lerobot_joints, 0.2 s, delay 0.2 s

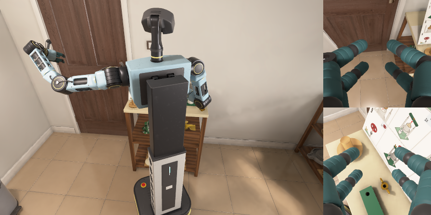R joints -5 22 -21 120 -154 51 -98, 489 -84 167, 67 47 -58, 58 -81 0, 46, tips 19 -31 131, 19 31 131, -19 31 131, -19 -31 131. L joints 50 68 -4 64 -84 87 -136, 550 535 475, 70 -44 -56, -53 -85 0, 25, tips 19 20 131, 19 -21 131, -19 -21 131, -19 20 131. Torso joints 848. Base. Camera -848 289 907, 78 -27 -56, -33 -94 0
{"right_j1.pos": -4.9, "right_j2.pos": 21.7, "right_j3.pos": -20.7, "right_j4.pos": 119.6, "right_j5.pos": -154.4, "right_j6.pos": 51.4, "right_j7.pos": -97.8, "right_grip.pos": 41, "right_thumb_x.pos": 18.6, "right_thumb_y.pos": -31.2, "right_thumb_z.pos": 130.9, "right_index_x.pos": 18.6, "right_index_y.pos": 31.1, "right_index_z.pos": 131.1, "right_middle_x.pos": -18.6, "right_middle_y.pos": 30.6, "right_middle_z.pos": 131.2, "right_ring_x.pos": -18.6, "right_ring_y.pos": -30.7, "right_ring_z.pos": 131.1, "left_j1.pos": 50.0, "left_j2.pos": 68.3, "left_j3.pos": -4.4, "left_j4.pos": 63.8, "left_j5.pos": -83.6, "left_j6.pos": 86.8, "left_j7.pos": -136.2, "left_grip.pos": 22, "left_thumb_x.pos": 18.8, "left_thumb_y.pos": 20.4, "left_thumb_z.pos": 131.1, "left_index_x.pos": 18.6, "left_index_y.pos": -20.7, "left_index_z.pos": 131.2, "left_middle_x.pos": -18.6, "left_middle_y.pos": -20.6, "left_middle_z.pos": 131.1, "left_ring_x.pos": -18.6, "left_ring_y.pos": 20.2, "left_ring_z.pos": 130.7, "t1.pos": 848.1, "forward.pos": 0.0, "left.pos": 0.0, "turn_left.pos": 0.0}

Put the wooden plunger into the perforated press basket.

{"right_j1.pos": 8.0, "right_j2.pos": 15.4, "right_j3.pos": -33.5, "right_j4.pos": 102.4, "right_j5.pos": -146.6, "right_j6.pos": 46.8, "right_j7.pos": -109.3, "right_grip.pos": 42, "right_thumb_x.pos": 18.6, "right_thumb_y.pos": -31.5, "right_thumb_z.pos": 130.5, "right_index_x.pos": 18.6, "right_index_y.pos": 31.3, "right_index_z.pos": 130.7, "right_middle_x.pos": -18.6, "right_middle_y.pos": 31.1, "right_middle_z.pos": 131.3, "right_ring_x.pos": -18.6, "right_ring_y.pos": -31.3, "right_ring_z.pos": 131.2, "left_j1.pos": 49.9, "left_j2.pos": 68.4, "left_j3.pos": -4.3, "left_j4.pos": 64.0, "left_j5.pos": -83.5, "left_j6.pos": 86.8, "left_j7.pos": -136.1, "left_grip.pos": 22, "left_thumb_x.pos": 18.7, "left_thumb_y.pos": 20.7, "left_thumb_z.pos": 130.8, "left_index_x.pos": 18.6, "left_index_y.pos": -21.0, "left_index_z.pos": 130.5, "left_middle_x.pos": -18.6, "left_middle_y.pos": -21.3, "left_middle_z.pos": 130.7, "left_ring_x.pos": -18.6, "left_ring_y.pos": 20.5, "left_ring_z.pos": 130.6, "t1.pos": 848.0, "forward.pos": 0.0, "left.pos": -0.2, "turn_left.pos": 0.0}
